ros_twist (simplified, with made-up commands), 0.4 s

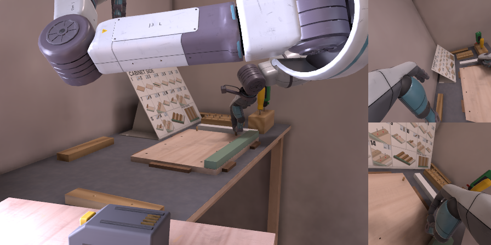R 711 -208 882, 0 0 -100, 85 -52 0, 0, tips 24 47 133, 28 67 136, 9 55 80. L 733 279 1313, 0 0 -100, -87 49 0, 119, tips 21 14 152, 30 -130 154, 6 -130 154. Base. Camera -450 855 1259, 80 -56 -21, -57 -82 0

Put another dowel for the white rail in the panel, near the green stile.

right_twist: {linear: {x: 0.001, y: 0.001, z: -0.025}, angular: {x: 0.00, y: 0.00, z: 0.00}}
right_gripper: {position: 0.000}
right_thumb: {thumb_x: 0.001, thumb_y: 0.005, thumb_z: -0.002}
right_index: {index_x: 0.001, index_y: -0.003, index_z: -0.002}
right_middle: {middle_x: 0.000, middle_y: 0.000, middle_z: 0.000}
left_twist: {linear: {x: 0.000, y: 0.000, z: 0.000}, angular: {x: 0.00, y: 0.00, z: 0.00}}
left_gripper: {position: 0.119}
left_thumb: {thumb_x: 0.000, thumb_y: 0.000, thumb_z: 0.000}
left_index: {index_x: 0.000, index_y: 0.000, index_z: 0.000}
left_middle: {middle_x: 0.000, middle_y: 0.000, middle_z: 0.000}
cmd_vel: {linear: {x: 0.000, y: 0.000}, angular: {z: 0.000}}
